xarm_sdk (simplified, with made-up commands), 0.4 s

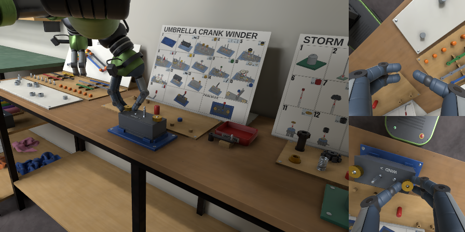R 406 49 75, 0 0 -100, -35 94 0, 18, tips 0 -19 145, 12 16 146, -12 17 147. L 460 327 109, -1 0 -100, 70 72 -1, 22, tips 0 20 130, 12 -19 131, -12 -19 130. Base. Camera -50 -405 302, 78 51 -37, 56 -83 5
right.set_servo_cartesian([406.1, 48.9, 75.4, 179.9, 0.3, -159.7])
right.set_gripper_position(123)
right.move_thumb(0.0, -18.7, 145.1)
right.move_index(11.5, 15.9, 146.4)
right.move_middle(-11.5, 17.4, 146.6)
left.set_servo_cartesian([459.7, 327.2, 109.2, -179.7, -0.2, 135.7])
left.set_gripper_position(145)
left.move_thumb(0.0, 19.7, 129.5)
left.move_index(11.5, -18.7, 130.5)
left.move_middle(-11.5, -19.1, 130.5)
base.move(0.0, 0.0, 0.0)

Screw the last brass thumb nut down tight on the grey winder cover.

right.set_servo_cartesian([406.1, 49.7, 75.1, 179.9, 0.2, -115.0])
right.set_gripper_position(157)
right.move_thumb(0.0, -19.7, 145.1)
right.move_index(11.5, 20.1, 146.4)
right.move_middle(-11.5, 19.7, 146.6)
left.set_servo_cartesian([459.8, 327.2, 109.2, -179.7, -0.2, 135.7])
left.set_gripper_position(146)
left.move_thumb(0.0, 20.0, 129.6)
left.move_index(11.5, -19.2, 131.2)
left.move_middle(-11.5, -19.0, 131.1)
base.move(-0.1, 0.0, 0.0)
